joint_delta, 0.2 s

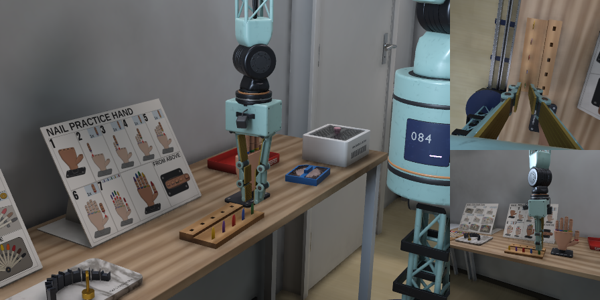R joints 33 52 129 2 -1 -39, 511 -316 71, -1 0 -100, 6 -100 0, 22. Torso joints 251. Camera 1794 504 623, -78 -55 -28, -58 82 0

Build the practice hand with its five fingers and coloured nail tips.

R499515499517481484500
